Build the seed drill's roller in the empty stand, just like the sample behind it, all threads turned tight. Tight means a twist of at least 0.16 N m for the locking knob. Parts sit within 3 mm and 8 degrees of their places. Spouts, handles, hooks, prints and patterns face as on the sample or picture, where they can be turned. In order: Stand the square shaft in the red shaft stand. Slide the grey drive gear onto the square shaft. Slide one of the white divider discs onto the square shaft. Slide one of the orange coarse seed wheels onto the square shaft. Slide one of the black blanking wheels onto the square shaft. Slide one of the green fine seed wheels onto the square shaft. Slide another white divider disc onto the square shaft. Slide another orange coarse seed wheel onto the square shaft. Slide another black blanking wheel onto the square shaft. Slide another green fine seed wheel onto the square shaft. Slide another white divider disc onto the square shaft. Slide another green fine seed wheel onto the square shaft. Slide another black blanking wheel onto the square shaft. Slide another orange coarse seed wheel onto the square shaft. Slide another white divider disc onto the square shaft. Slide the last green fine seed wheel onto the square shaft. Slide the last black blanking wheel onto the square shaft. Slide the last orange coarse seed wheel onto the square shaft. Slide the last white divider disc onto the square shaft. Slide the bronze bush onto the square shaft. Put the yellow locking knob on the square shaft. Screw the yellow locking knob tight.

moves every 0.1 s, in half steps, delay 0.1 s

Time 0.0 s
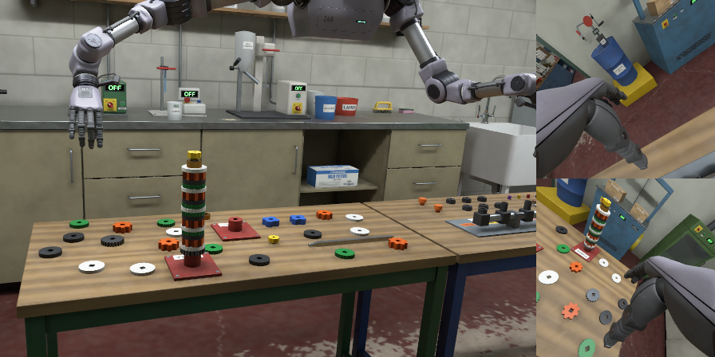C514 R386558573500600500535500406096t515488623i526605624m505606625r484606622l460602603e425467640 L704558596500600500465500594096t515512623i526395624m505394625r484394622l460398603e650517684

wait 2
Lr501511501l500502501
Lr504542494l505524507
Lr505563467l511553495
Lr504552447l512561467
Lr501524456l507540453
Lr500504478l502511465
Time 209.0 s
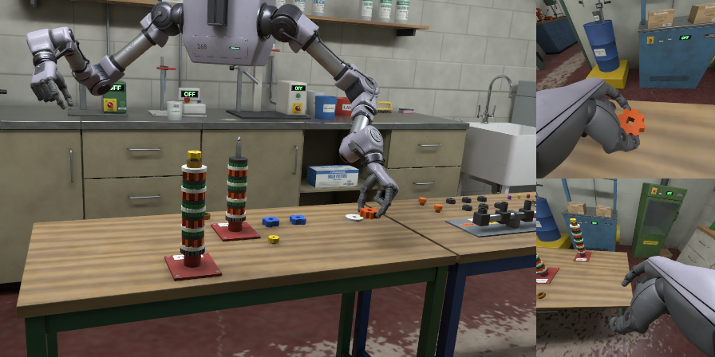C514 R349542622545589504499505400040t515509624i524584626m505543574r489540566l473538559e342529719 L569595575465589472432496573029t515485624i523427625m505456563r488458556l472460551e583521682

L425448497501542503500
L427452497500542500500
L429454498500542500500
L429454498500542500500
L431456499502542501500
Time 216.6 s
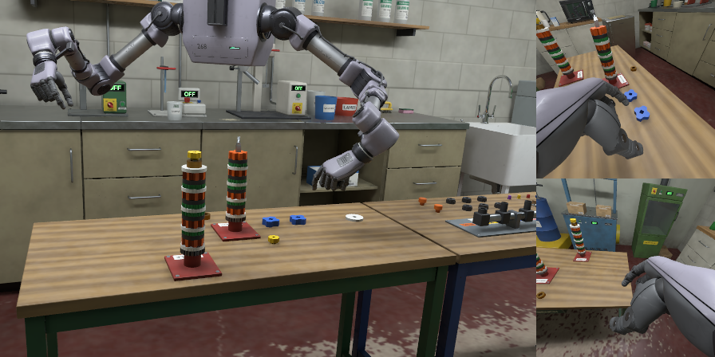C514 R349542622545589504499505400040t515509624i524584626m505543574r489540566l473538559e342529719 L551594607494589545598496521049t515497625i524410626m505456574r489460566l473463559e580520662

L570562564500538500500
L569564566501532498500
L562562566499526497500
L551556556499520497500
L539550546499514497500
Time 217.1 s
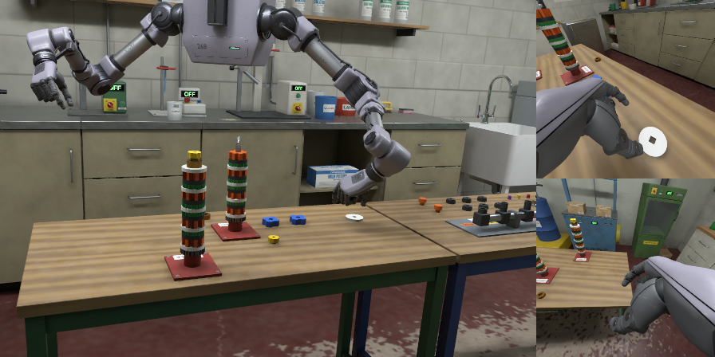C514 R349542622545589504499505400040t515509624i524584626m505543574r489540566l473538559e342529719 L569609623507589545600496493049t515497625i524410626m505456574r489460566l473463559e576526665

L521538526
L510526514
L502512504
hold
L500500500
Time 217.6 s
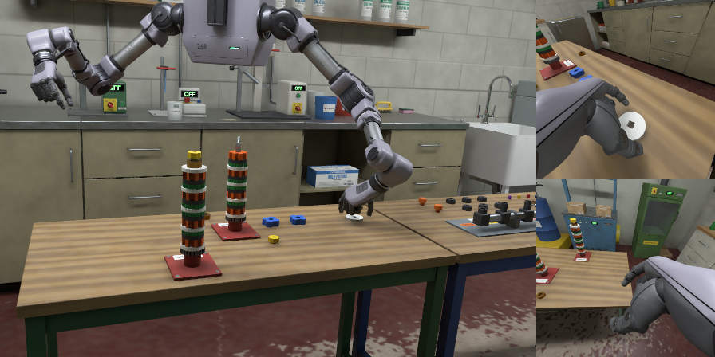C514 R349542622545589504499505400040t515509624i524584626m505543574r489540566l473538559e342529719 L573616629509589544599495489049t515497625i524410626m505456574r489460566l473463559e573530665

hold
Lt500499499i500501499
Lt500496495i500504495
L498500499t500495494i500505494
Lt500496493i500504493
Lt500496494i500503495
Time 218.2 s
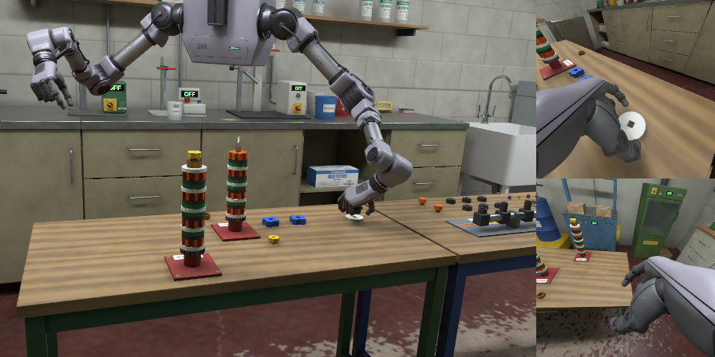C514 R349542622545589504499505400040t515509624i524584626m505543574r489540566l473538559e342529719 L573616629510589544599495489041t515492620i524416621m505456574r489460566l473463559e573529665

Lt500497500i500503500m500500499
Lt500499498i500501498m500501500
Lt500498500i500502500
Lt500495498i500505498m500500498r500500498l500499498
Lt500501499i500499500m500499500r500500501l500499500
Lt500499500i500501500r500501500
Lt500503499i500497499m500500502r500500501l500500501
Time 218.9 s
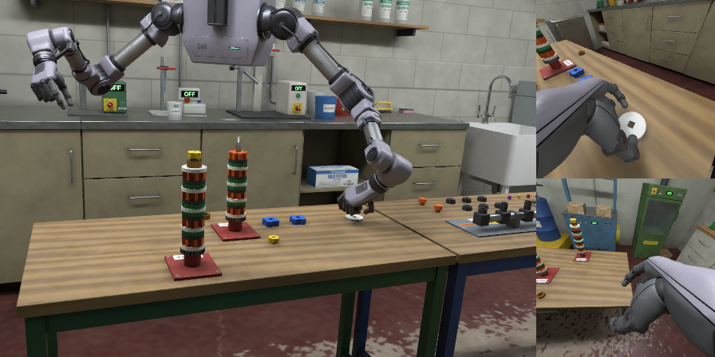C514 R349542622545589504499505400040t515509624i524584626m505543574r489540566l473538559e342529719 L573616629510589544599495489035t515488615i524420617m505456574r489460566l473462559e573530665

hold
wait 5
L501510503
L501522506
L500528507502500501500
L499526504
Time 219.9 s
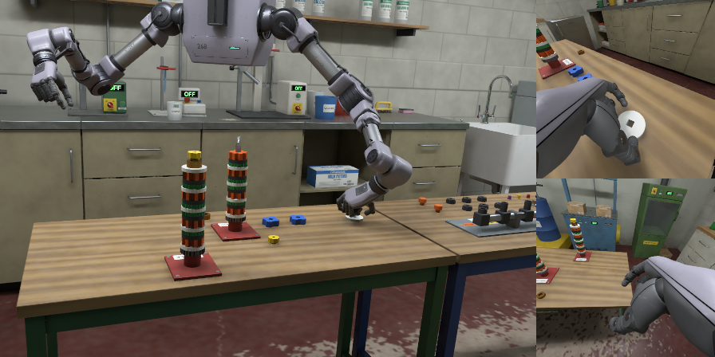C514 R349542622545589504499505400040t515509624i524584626m505543574r489540566l473538559e342529719 L573618629509589544599495489037t515489614i524418616m505456575r489460566l473462559e572531665

L499518502
L500512500
hold
hold
hold
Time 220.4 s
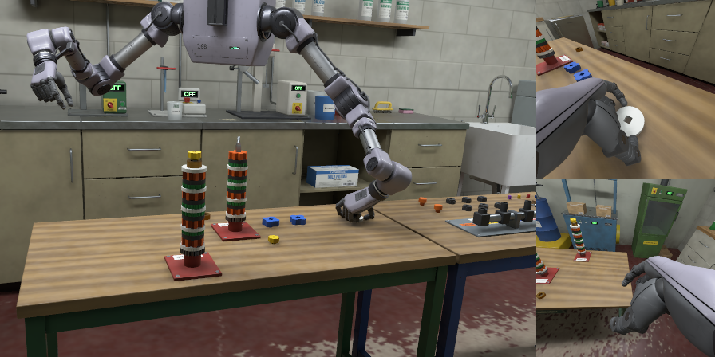C514 R349542622545589504499505400040t515509624i524584626m505543574r489540566l473538559e342529719 L573622630509589545599495489037t516489614i524418615m505456575r489460566l473462559e568534662

L501508503t499497495i500504495
L499510504t499495494i500506494
hold
L499504502t500499501i500502501
Lt500497502i500505502m500500498r500500499l500500499
L500500500t500495502i499507501m500500497r500500497l500500497
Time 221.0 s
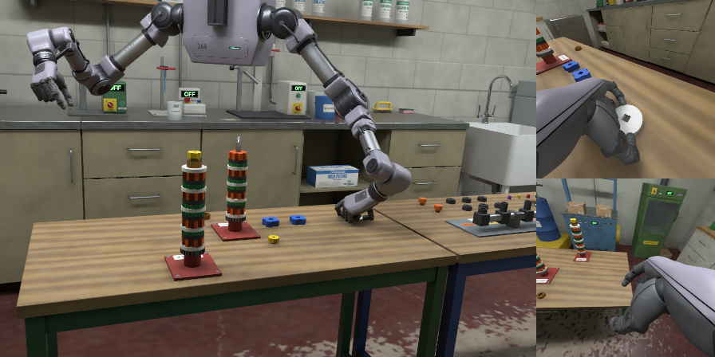C514 R349542622545589504499505400040t515509624i524584626m505543574r489540566l473538559e342529719 L573623630509589545599495489032t516486609i524420611m505456575r489460566l473462559e567534662

L499494502t500494501m500500497
L500484500t500493499i499508498m500500497r500500497
L492470494500498500500m500500497r500500497l500500498
L481456482500496500500
L462446470500490500500m500500497r500500497l500500498
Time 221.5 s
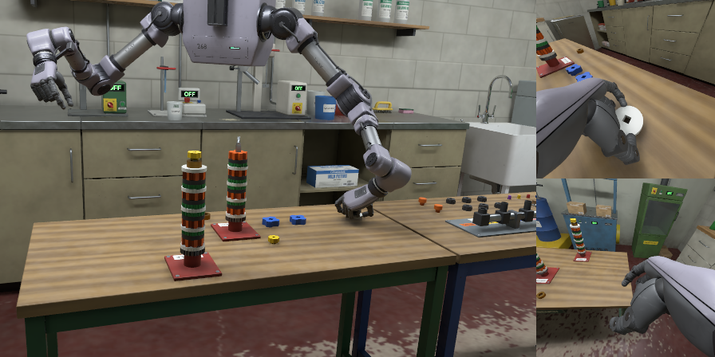C514 R349542622545589504499505400040t515509624i524584626m505543574r489540566l473538559e342529719 L571617628509589545599495490032t515486611i524422612m505456569r489460561l473462555e572531665

L448438460500484500500
L437434450500476500500m500500497r500499497l500499498
L432432447499470502500
L430434446501464503500i500505499m500500497r500499498l500499498
L429436445501460503500
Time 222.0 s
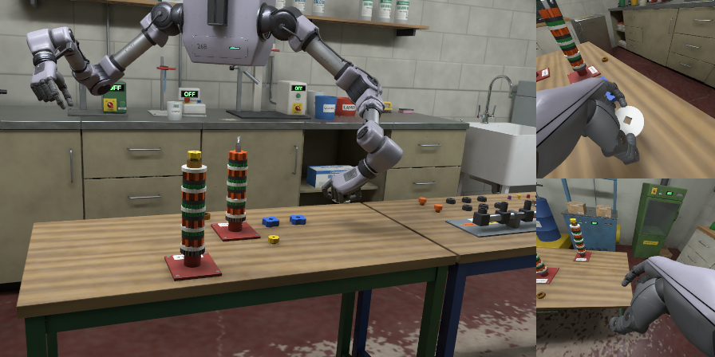C514 R349542622545589504499505400040t515509624i524584626m505543574r489540566l473538559e342529719 L557603618501589545600495508031t515485611i524423611m505456566r488459558l473461553e579523666

L432440447502460501500t502493499m500499498r500499499l500499498
L435444449500460500500
L437444450499460502500
L438448453499460502500
L438448453499460502500
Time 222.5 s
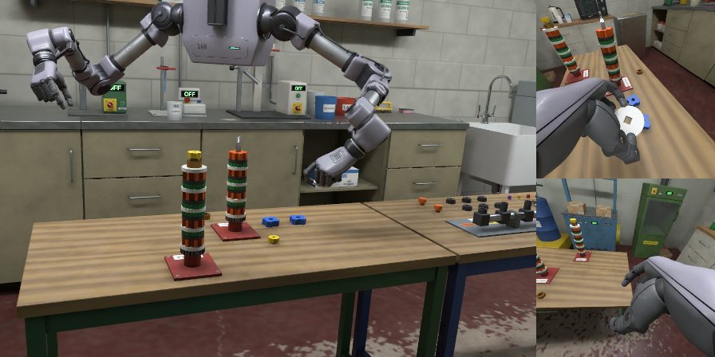C514 R349542622545589504499505400040t515509624i524584626m505543574r489540566l473538559e342529719 L540588605486589543591495541031t516485611i524423611m505455564r488458556l472460551e585513664

L436448455499458502500
L435448456500458500500
L434446455500460500500
L431446456499460502500
L425442454499460502500
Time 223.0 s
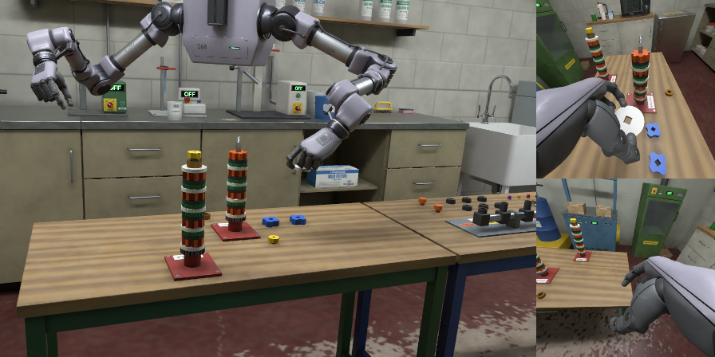C514 R349542622545589504499505400040t515509624i524584626m505543574r489540566l473538559e342529719 L521573592470589535569494572031t516485611i524423611m505455564r488458556l472460551e588507662

L422440455499462502500
L418438457500464500500
L418438461500468500500
L418440469500474500500
L425448479500480500500
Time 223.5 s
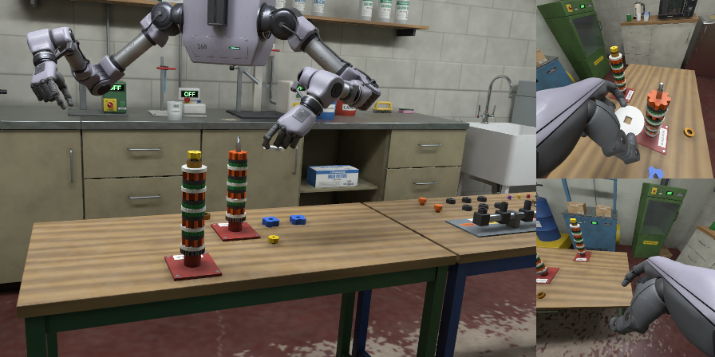C514 R349542622545589504499505400040t515509624i524584626m505543574r489540566l473538559e342529719 L500557582461589525545495589031t516485611i524423611m505455564r488458556l472460551e571530661

L435456490500488500500
L454470500500494500500
L473482504
L488492504
hold
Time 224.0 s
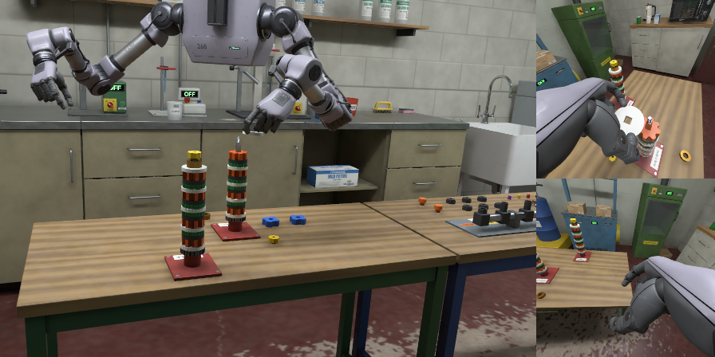C514 R349542622545589504499505400040t515509624i524584626m505543574r489540566l473538559e342529719 L489550581460589522539495592031t516485611i524423611m505455564r488458556l472460551e554542657

hold
hold
L492500504501502498500
L482502509504506498500
L467502514509510497500
L457504517514512497500
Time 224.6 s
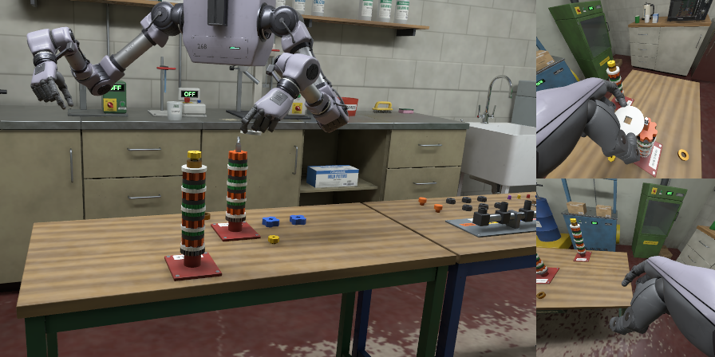C514 R349542622545589504499505400040t515509624i524584626m505543574r489540566l473538559e342529719 L488550582461589524541493591031t516485611i524423611m505455564r488458556l472460551e551544657

L462504513515514496500
L474508509512514496500
L489514505508510496500
L496522502
L499530502
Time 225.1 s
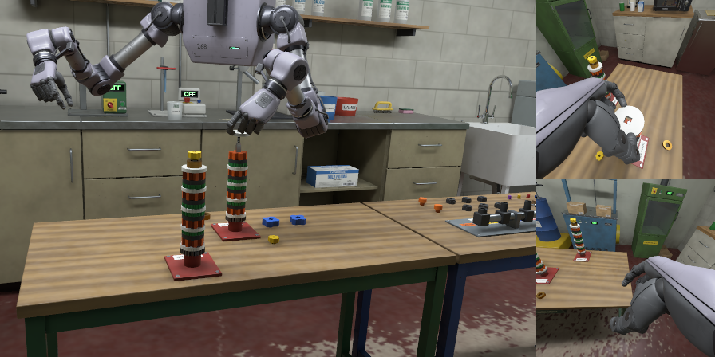C514 R349542622545589504499505400040t515509624i524584626m505543574r489540566l473538559e342529719 L480552585468587537550482585031t516485611i524423611m505455564r488458556l472460551e534549653

L500534500
L500538500
L500538500
L500534500
L502526501
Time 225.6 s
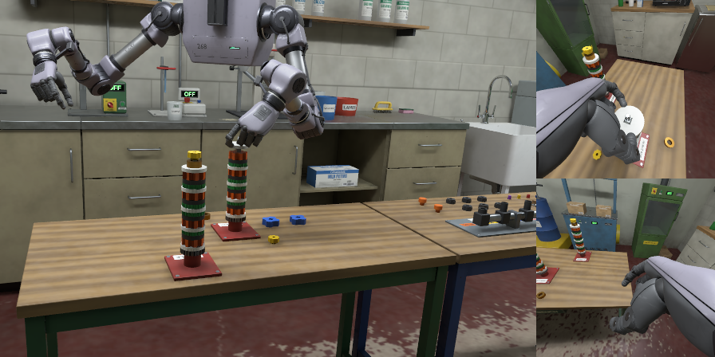C514 R349542622545589504499505400040t515509624i524584626m505543574r489540566l473538559e342529719 L480561585468587538550482585031t516485611i524423611m505455564r488458556l472460551e532551657

L502514501
hold
hold
Lt500494499i499503501m500500499r500499499
Lt500498506i500497509m500500501r500499500
Lt499510513i501482514m500501505r500501503l500500501
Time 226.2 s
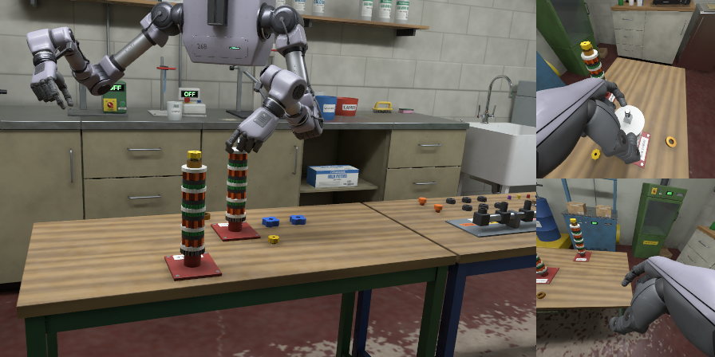C514 R349542622545589504499505400040t515509624i524584626m505543574r489540566l473538559e342529719 L480564585467587537550483585032t516485612i524421614m505455563r488457556l472460551e532551658

Lt499521513i502475511m500500507r500503506l500501504
Lt499524507i502479504m500499507r500501507l501502507
Lm500500506r500501506l500501506
Lm500501505r500501505l500501504
L500500500t500504499m500501503r500501503l500501503
